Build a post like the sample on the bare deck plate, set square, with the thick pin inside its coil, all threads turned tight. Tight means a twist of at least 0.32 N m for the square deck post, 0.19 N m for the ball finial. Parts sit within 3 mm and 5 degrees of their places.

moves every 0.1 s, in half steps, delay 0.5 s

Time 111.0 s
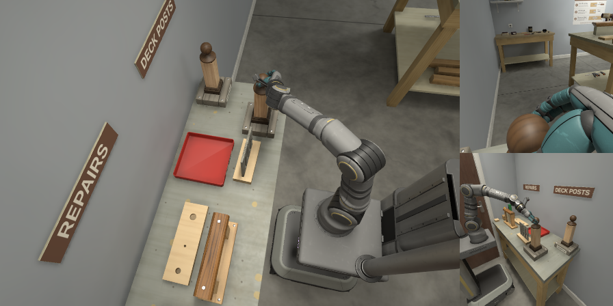C563 R515700429447567552570500572044t512511605i518567606m504568605e567657322

R498500498500536500500t502526494i499482496m500492498
R498500498500540500500t503525494
R498500498500542500500
R498500498500542500500t504525494
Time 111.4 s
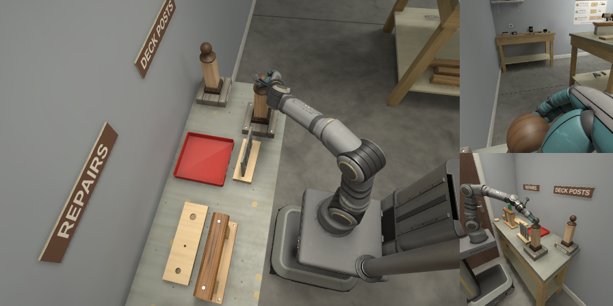C563 R515700429448567553571500570041t512513604i518566605m504568605e567657322

R498500496500542500500
R498500496500542500500
R498498496500544498500
R496498498500544498500e450532533
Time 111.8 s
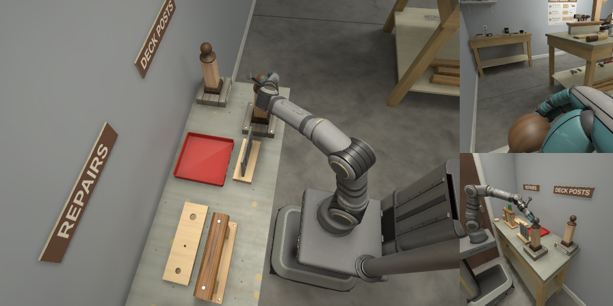C563 R514700429459567561583500556040t511514604i518566605m504567605e563658324

R496498498500544498500t507525494
R496498496500542500500
R496498496502542500500
R498498496502540500500
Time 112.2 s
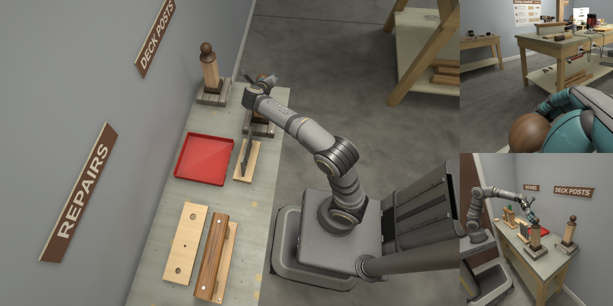C563 R514700429475567569594501534040t510514604i518565605m503567605e555661327

R498498496500530500500
R500498494500518498500t510524494
hold
Rt512524494
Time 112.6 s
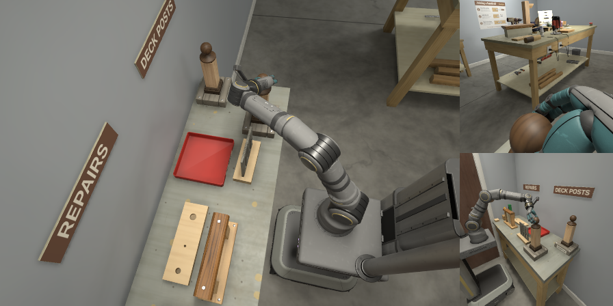C563 R514700429495568573600501507039t509514604i519566605m503567605e544669334

hold
R500498498500500500500
Rt513525495
hold
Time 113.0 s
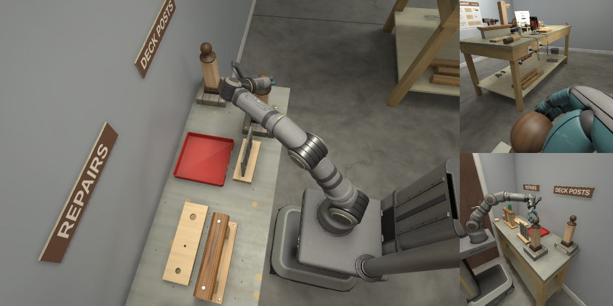C563 R514700429503568574600501495040t508514604i519566606m503567605e540674338

hold
R500500500500500500500
hold
Rt502522494i498482496
hold
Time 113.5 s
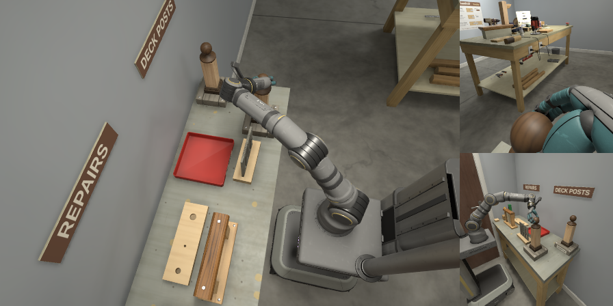C563 R514701429502568573600501497040t508514604i519567606m503567605e541673337

Rt501521494i498483496
R498496494500504500500t501510498i499492499m500497500
R499496490502508500500t501500500i501500500m501500500
Rt501499500i500501500m500501500
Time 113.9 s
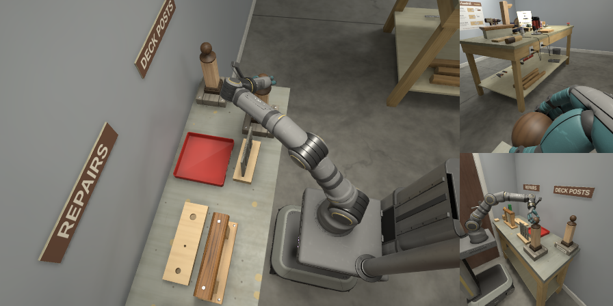C563 R514701430502568573600501497037t518516605i519565605m503566604e541673338

Rt500499500i500501500m500502500
Rt500499500i499501500m500502500
Rt500498500i499502500m500503500
R499492488t497490500i499508500m500509501
R498486474t495483499i499515499m500514500
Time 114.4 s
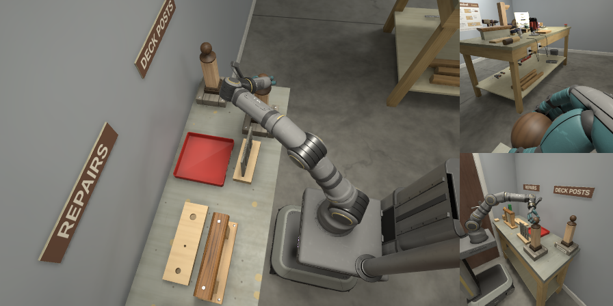C563 R514701430505567574600500494041t518514605i519567605m504567605e540674338

R497476458t495482499i499514500m500517500
R496466444t497489499i500509500m500511500
R496456434m500504500
R495450428m500499500
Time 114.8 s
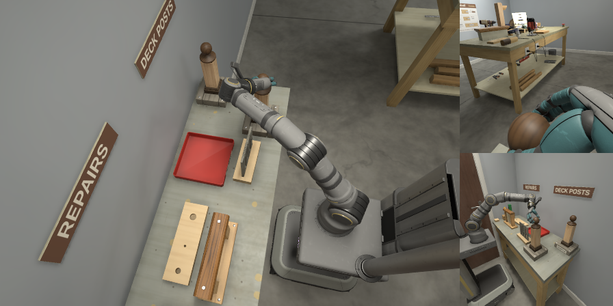C563 R514700429505567574600500493046t518511605i518570605m503570605e540674338

R495450432
R496452438
R499460450
R499470462
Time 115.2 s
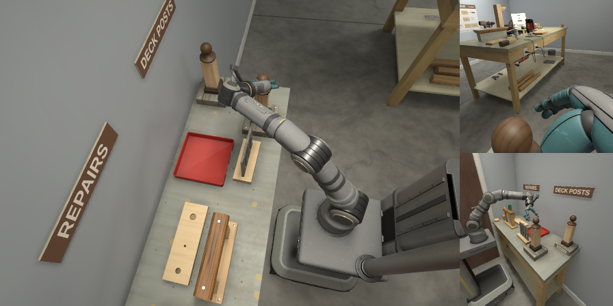C563 R514695420505567574600500494081t513493604i518586605m503587605e543669332

R498482476
hold
hold
R500498500
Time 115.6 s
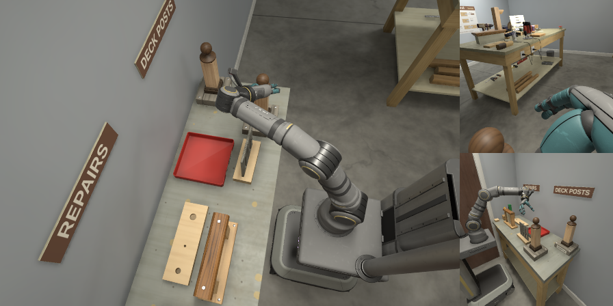C563 R513686408504567574600500494080t513493604i518586605m503586605e546665326

hold
hold
hold
hold
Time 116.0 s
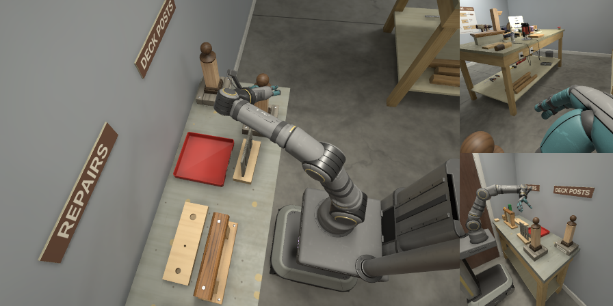C563 R513684405505567574600500493080t513493604i518586605m503586605e547664325

hold
hold
hold
hold
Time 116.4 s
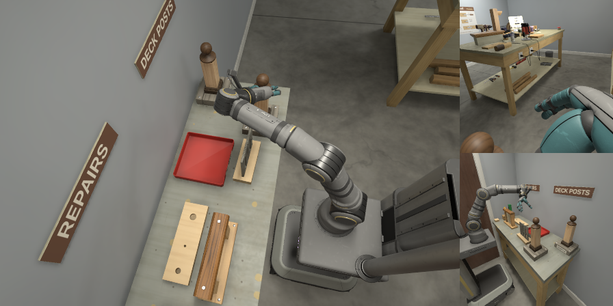C563 R513684405505567574600500493080t513493604i518586605m503586605e547664325

hold
hold
hold
hold
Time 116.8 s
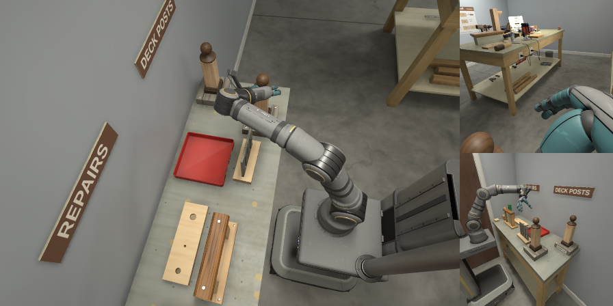C563 R513684405505567574600500493080t513493604i518586605m503586605e547664325

done
